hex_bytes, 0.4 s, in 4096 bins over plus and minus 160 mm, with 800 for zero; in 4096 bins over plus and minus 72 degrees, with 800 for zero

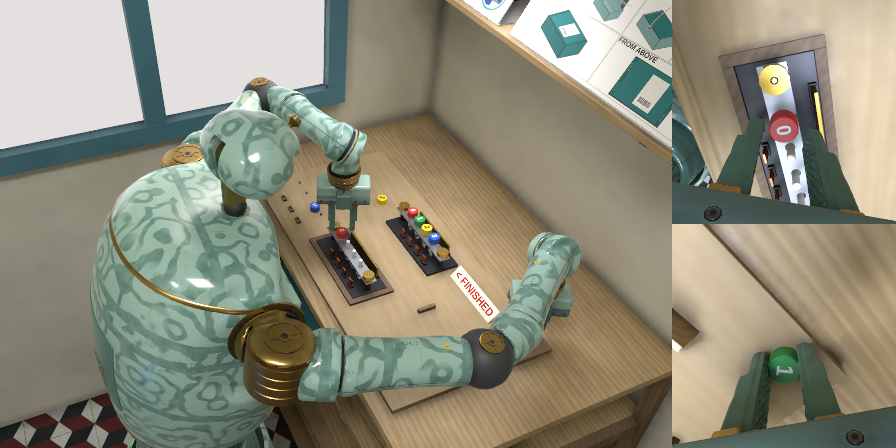R 413 1054 899, -1 100 -1, 100 1 -9, 22. L 38 984 1136, 0 100 1, 100 0 0, 32. Base. Camera 1080, 2 65 76, 100 -2 0

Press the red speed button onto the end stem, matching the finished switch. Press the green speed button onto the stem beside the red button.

800800800800800800FFF7F97FE7F9800800800FF6800800800
